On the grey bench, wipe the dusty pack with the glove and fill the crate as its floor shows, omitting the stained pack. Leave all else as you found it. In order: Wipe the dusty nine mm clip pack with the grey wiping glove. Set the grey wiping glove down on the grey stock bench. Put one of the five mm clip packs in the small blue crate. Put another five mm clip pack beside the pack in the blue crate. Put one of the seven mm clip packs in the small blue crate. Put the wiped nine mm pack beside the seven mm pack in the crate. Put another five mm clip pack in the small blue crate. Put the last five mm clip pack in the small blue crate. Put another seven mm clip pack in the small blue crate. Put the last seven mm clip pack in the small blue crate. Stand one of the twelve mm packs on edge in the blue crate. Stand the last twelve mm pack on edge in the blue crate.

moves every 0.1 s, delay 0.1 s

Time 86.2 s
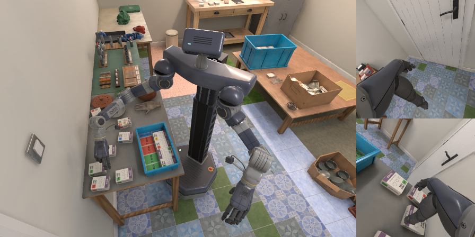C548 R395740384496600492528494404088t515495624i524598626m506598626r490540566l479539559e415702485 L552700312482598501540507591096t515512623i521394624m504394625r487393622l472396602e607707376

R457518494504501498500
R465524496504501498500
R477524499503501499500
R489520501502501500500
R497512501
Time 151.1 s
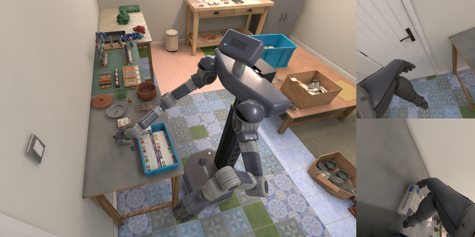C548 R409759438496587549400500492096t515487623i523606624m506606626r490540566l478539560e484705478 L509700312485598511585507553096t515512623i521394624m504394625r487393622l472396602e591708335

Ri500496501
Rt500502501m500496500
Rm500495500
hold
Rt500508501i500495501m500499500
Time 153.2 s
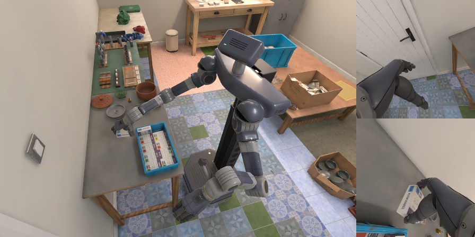C548 R411738437499596527401503488088t515496625i524600625m506599626r490541557l478541551e482704489 L509700312485598511585506553096t515512623i521394624m504394625r487393622l472396602e591708335

R517483501482498496500e507512517
R520486500482498496500
R523488500482498495500
R526491500483498495500
R528494500483498496500
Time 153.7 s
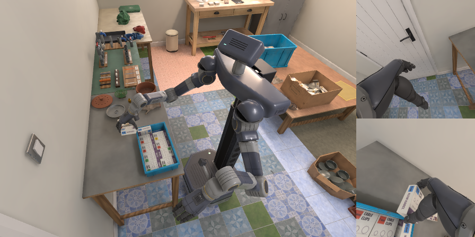C548 R422730436506600493402505483089t515496625i524600625m506599626r490542556l478541551e487712499 L509700312485598511585506553096t515512623i521394624m504394625r487393622l472396602e591708335

R529497499482498496500
R531499498482498495500
R532501498482498495500
R532501499482498495500
R532502499483498496500
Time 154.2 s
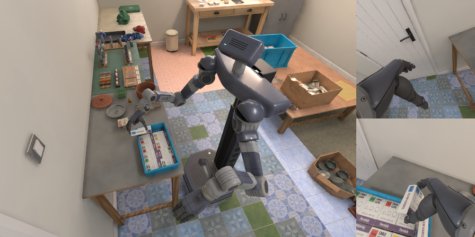C548 R439729433514591461403506478089t515496625i524600625m506599626r490542556l478541551e502725503 L509700312485598511585506553096t515512623i521394624m504394625r487393622l472396602e591708335

R530503499483498496500
R528505498483498496500
R526507498483498496500
R524509499484498496500
R520510500484498496500
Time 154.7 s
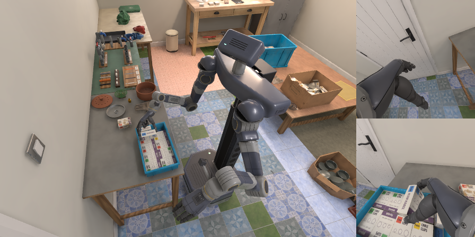C548 R454731430522573435404504473089t515496625i524600625m506599626r490542556l478541551e524736503 L509700312485598511585506553096t515512623i521394624m504394625r487393622l472396602e591707335

R516513500484498496500
R513516500485498496500
R508515501488498497500
R504512501492499498500
R502507502496500499500
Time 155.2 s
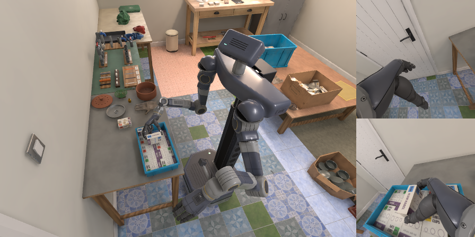C548 R461738429528552419405502469088t514496625i524600625m506599626r490542556l478541551e542739498 L509700312485598511585507553096t515512623i521394624m504394625r487393622l472396602e591707335

R501503502
R501500501t502520502i499490502r500501500
hold
R501499501
R501503501499500499500
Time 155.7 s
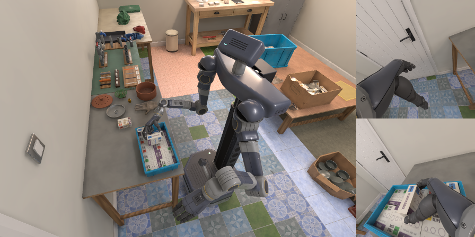C548 R461739429528550418405502469089t515496625i524600625m506599626r490543556l478541551e544739497 L509700312485598511585507553096t515512623i521394624m504394625r487393622l472396602e591707335

R501507502
R500509502
R500509502
R501506502
hold
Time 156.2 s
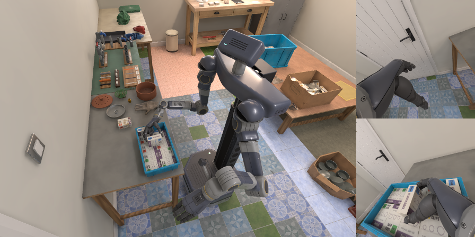C548 R461743429528549418405502469089t515496625i524600625m506599626r490543556l478541551e545739497 L509700312485598511585507553096t515512623i521394624m504394625r487393622l472396602e591707335

hold
Rt502517502i499491502m499491501
R500501501500499499500t501507501i500496501m500496500
Rt500499500i500501500m500501500
Rt499498500i500502500m500502500
Rt500498500m500503500
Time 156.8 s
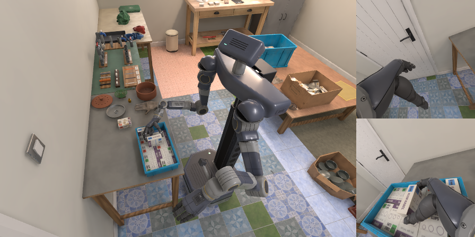C548 R461744429529549418405502468093t515493624i524602625m507600625r490543556l478541551e545739497 L509700312485598511585507553096t515512623i521394624m504394625r487393622l472396602e591707335

R501499501t500498500i499501500m500504500
R500493503t500497499i499503499m500504500r500499502l500499503
R499486505t500497499m500503500r500498506l500499504
R498478507r500499505l501498506
R498473509m500501500l501499503
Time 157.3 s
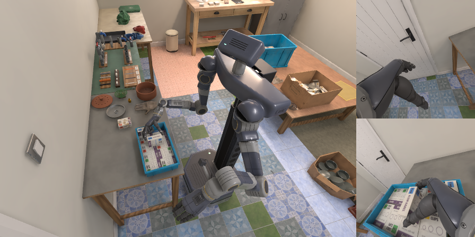C548 R461740430529549418405503468096t515489623i524606624m507605626r490541560l478540554e543739497 L509700312485598511585506553096t515512623i521394624m504394625r487393622l472396602e591708335

R498475509i500499501r500500502
R498480507r500500502l500500502
R499489504r500500502
Rr500500502
R501499501r500500502l501500502
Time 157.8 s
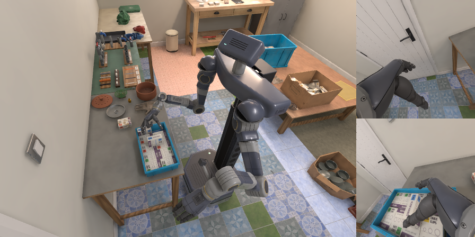C548 R460730433529549418405503468096t515488623i523604625m507606626r490541564l478539558e539739499 L509700312485598511585507553096t515512623i521394624m504394625r487393622l472396602e591707335

hold
Rt500509501i500496500m500496499r500499502
R500500501501497503500t500516501i500489500m500488499r500499501
R500499500502494505500t500515501m500488500
R501499498503490507500t500512500i501494498m500487500e485497509
R501499498504488509500t500513500i501491499m500487500
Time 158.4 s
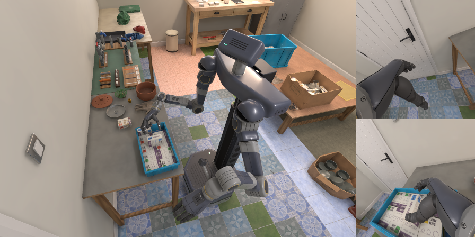C548 R460730433532552421407499462075t515503624i523592626m507594625r490540566l479539560e537739500 L509700312485598511585507553096t515512623i521394624m504394625r487393622l472396602e591707335

R500498498504486511500t500507500i500487500m500488500
R501498497504485511500t500506500i500493500m500495500
R501498497505485511500t500503500i500495500m500495500
R501498497505485511500i500499500m500499500
R501498497505485511500t500509499i500495500m500495499r500500498l500500498
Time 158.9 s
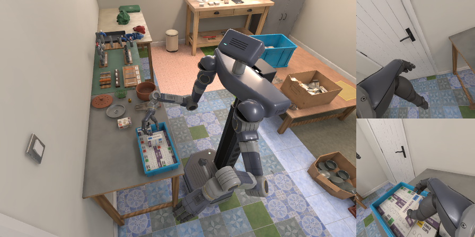C548 R460730432540566436423486438052t515514624i524581625m507581625r490540566l479539560e526736505 L509700312485598511585507553096t515512623i521394624m504394625r487393622l472396602e591707335

R502499498505486511500t500502500i500498500m500499500r501500500l500499500
R502498497505486512500t500508499i500495500m500495500r500500498l500500499
R501498497505485511500t500496500i500501500m500500501r500500501l500500501
R502498497505485511500i500501500
R502499497504485511500
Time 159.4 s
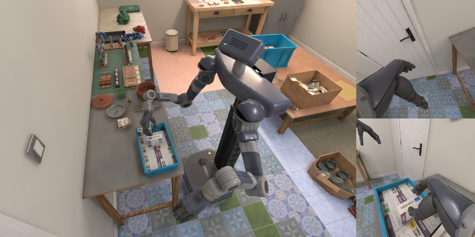C548 R461730430540580455447480418044t515519624i524577625m507577625r490540565l479539559e514731507 L509700312485598511585507553096t515512623i521394624m504394625r487393622l472396602e591707335

R502499497504485511500
R502498497505485511500
R503498497505486511500
R503499497505486511500
R502499498505485511500
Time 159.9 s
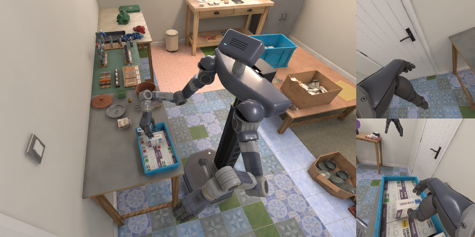C548 R461730429531591474476481405048t515515624i524578625m507578626r490540566l478539559e504726507 L509700312485598511585507553096t515512623i521394624m504394625r487393622l472396602e591707335

R502498497505485511500e483487500
R503499497504485511500
R503500498504485511500
R503500498505486511500
R503501498505486511500
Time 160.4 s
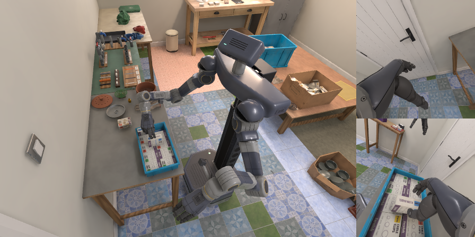C548 R462730427517598490508488401048t515515624i524578625m507578626r490540566l478539559e496720506 L509700312485598511585507553096t515512623i521394624m504394625r487393622l472396602e591707335

R503502498504487510500
R503504498504488509500
R502507499503491507500
R502509500502494505500
hold
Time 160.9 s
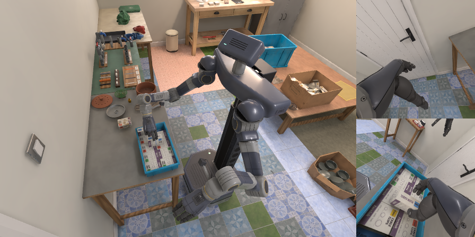C548 R462733426502600500530499405048t515515624i524578625m507578626r490540566l478539559e492716504 L509700312485598511585507553096t515512623i521394624m504394625r487393622l472396602e591707335

R501501501
hold
hold
R501505500t500504500i500496500m500495499
R502511499t500505500i500495500
R502512500m500495500
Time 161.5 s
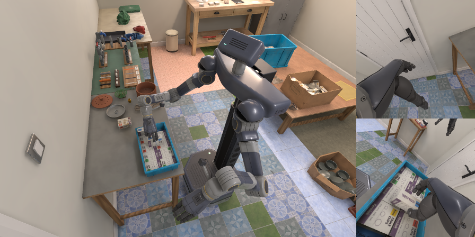C548 R462735426501600500531500405044t515517624i524576625m507576625r490540566l478539559e492717504 L509700312485598511585507553096t515512623i521394624m504394625r487393622l472396602e591707335

R501508501t500504500i500495500m500496500
R500504501i500496500m500496500
Rt500503500i500496500m500495500
Rt500503500i500496500m500496500
Rt500503500i500496500m500496500
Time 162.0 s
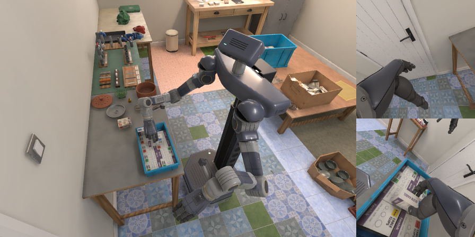C548 R462739426500600500531500405033t515522624i524570625m507569625r490540566l478539559e494718504 L509700312485598511585507553096t515512623i521394624m504394625r487393622l472396602e591707335

Rt500499500i500498500m500501500
Rt500506499m500498499r500500499
Rt501513498i499496499m499495498r500500497l501500498
Rt501518496i499493498m499492497
Rt501516496i499492498r500500497l501501497
Rt501516496i499491498m500490497r500500497
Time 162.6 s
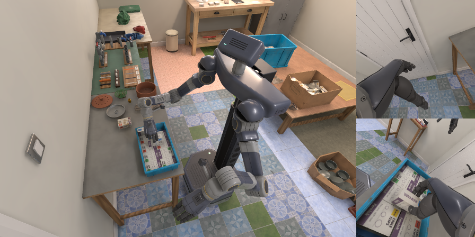C548 R462738426500600500531500405029t515524624i524568625m506568625r490540564l479539558e494718504 L509700312485598511585507553096t515512623i521394624m504394625r487393622l472396602e591707335

R502499502r500500497l501500498
R504496506r500500497l500500498
R507494511m500491498r500500497l500500498
R512494520
R515497530500499500500r500501497l500501498e515509518
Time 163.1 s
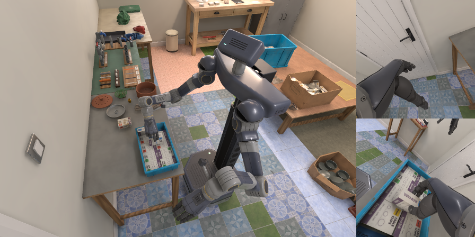C548 R464737428500600500531500405028t515524624i524568625m506567625r490540559l479540554e495719505 L509700312485598511585506553096t515512623i521394624m504394625r487393622l472396602e591707335

R513499536e518510520
R509499538e518509518
R500499538r499501499l500501498e514505516
R492500537e508501515
R490502533
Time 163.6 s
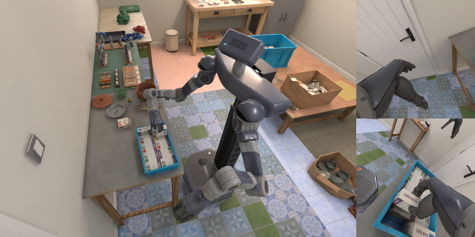C548 R469737446500600500532500405028t515524624i524568625m507567626r490541557l478541552e505724515 L509700312485598511585507553096t515512623i521394624m504394625r487393622l472396602e591707335

R492504526501500500500m499491497r500502499
R496509514503500501500
R500513503504500501500
R501513498505500501500
R502510497505500502500
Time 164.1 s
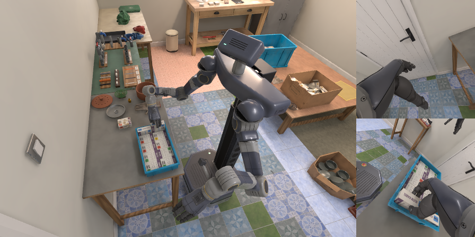C548 R465741457499600503532503405028t515524624i524568625m506567626r490543556l478542551e508725518 L509700312485598511585507553096t515512623i521394624m504394625r487393622l472396602e591707335

R502507497505500502500
R502506497505500502500
R502506498505500502500
R502506498504500502500
R501503499503500501500
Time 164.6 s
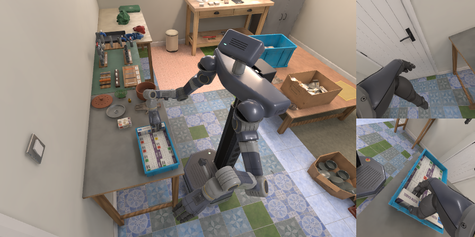C548 R466746455496599513531513406028t515524624i523568625m506567626r490543556l478542551e507725517 L509700312485598511585507553096t515512623i521394624m504394625r487393622l472396602e591708335

R501500500
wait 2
R501500501t501508498i500496499m500495498
R501501501t501500500i500499500m500499500
Rt500499500i500502500m500502500
Rt500498500i500503500m500503500
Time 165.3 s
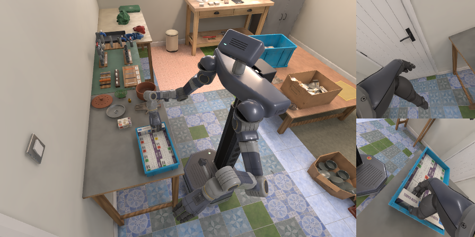C548 R466747455495599515531516406030t515522624i524568625m506567625r490543556l478542551e507725517 L509700312485598511585507553096t515512623i521394624m504394625r487393622l472396602e591707335

Rt500497500i500505500m500504500
R500499501t500492500i500508500m500509500r500499502l500499501
R500491501t500482500i500515500m500516500r500496504l501498505
R499481502t500472499i500521500m500522500r500499505l500499504
R492470501t500474499i500525500m500525500r500499503l501498504e479483503
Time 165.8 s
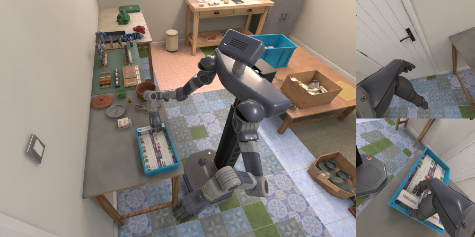C548 R466745455495599515531516406049t515514624i524578626m506578626r490542558l478540552e506724517 L509700312485598511585506553096t515512623i521394624m504394625r487393622l472396602e591708335

R484462501t500483498m500521499r500501504l500499504e468469510
R478458502l501499504e463458515
R476459503t500498500i500504499r500501503l500501503e466456513
R479466502499500500500m500501500r500500502l500500502e474462508
R485475501l500500501e484474503
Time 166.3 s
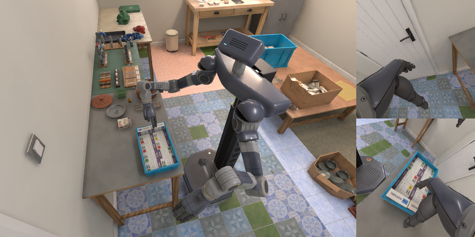C548 R456726455495599515531516406096t515488623i524603625m506606625r490542564l479539559e490707522 L509700312486598511585506553096t515512623i521394624m504394625r487393622l472396602e591708335

R493487501r500499501
Rr500499501
hold
hold
hold
